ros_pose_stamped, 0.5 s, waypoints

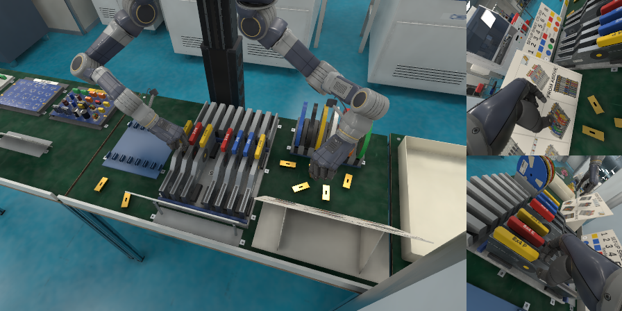R 393 -10 922, 2 3 -100, -2 100 3, 19, tips 14 30 124, 23 64 125, 6 63 125, -10 43 55, -22 42 51. L 439 503 1003, 12 12 -99, -71 70 0, 17, tips 15 -24 124, 15 -69 125, 6 -43 74, -10 -40 66, -22 -39 60. Base. Camera 927 424 1716, -55 -23 -80, -29 95 -7
right_pose: {position: {x: 0.3932, y: -0.0101, z: 0.9220}, orientation: {x: -0.008, y: 1.000, z: 0.013, w: 0.011}}
right_gripper: {position: 0.0189}
right_thumb: {thumb_x: 0.0144, thumb_y: 0.0297, thumb_z: 0.1241}
right_index: {index_x: 0.0231, index_y: 0.0638, index_z: 0.1252}
right_middle: {middle_x: 0.0058, middle_y: 0.0634, middle_z: 0.1254}
right_ring: {ring_x: -0.0101, ring_y: 0.0433, ring_z: 0.0555}
right_little: {little_x: -0.0219, little_y: 0.0418, little_z: 0.0508}
left_pose: {position: {x: 0.4388, y: 0.5029, z: 1.0028}, orientation: {x: -0.384, y: 0.919, z: 0.033, w: 0.079}}
left_gripper: {position: 0.0175}
left_thumb: {thumb_x: 0.0150, thumb_y: -0.0239, thumb_z: 0.1244}
left_index: {index_x: 0.0153, index_y: -0.0692, index_z: 0.1252}
left_middle: {middle_x: 0.0064, middle_y: -0.0435, middle_z: 0.0739}
left_ring: {ring_x: -0.0097, ring_y: -0.0402, ring_z: 0.0662}
left_little: {little_x: -0.0216, little_y: -0.0395, little_z: 0.0599}
base: {forward: 0.0000, left: 0.0000, turn_left: 0.000}

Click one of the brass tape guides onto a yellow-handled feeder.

right_pose: {position: {x: 0.3928, y: -0.0102, z: 0.9736}, orientation: {x: -0.003, y: 1.000, z: 0.013, w: 0.011}}
right_gripper: {position: 0.0205}
right_thumb: {thumb_x: 0.0149, thumb_y: 0.0284, thumb_z: 0.1241}
right_index: {index_x: 0.0231, index_y: 0.0639, index_z: 0.1252}
right_middle: {middle_x: 0.0058, middle_y: 0.0646, middle_z: 0.1254}
right_ring: {ring_x: -0.0100, ring_y: 0.0410, ring_z: 0.0635}
right_little: {little_x: -0.0211, little_y: 0.0396, little_z: 0.0573}
left_pose: {position: {x: 0.4387, y: 0.5024, z: 1.0031}, orientation: {x: -0.384, y: 0.919, z: 0.033, w: 0.079}}
left_gripper: {position: 0.0178}
left_thumb: {thumb_x: 0.0148, thumb_y: -0.0236, thumb_z: 0.1244}
left_index: {index_x: 0.0150, index_y: -0.0695, index_z: 0.1252}
left_middle: {middle_x: 0.0063, middle_y: -0.0433, middle_z: 0.0732}
left_ring: {ring_x: -0.0100, ring_y: -0.0400, ring_z: 0.0663}
left_little: {little_x: -0.0213, little_y: -0.0397, little_z: 0.0591}
base: {forward: -0.0002, left: 0.0002, turn_left: 0.000}
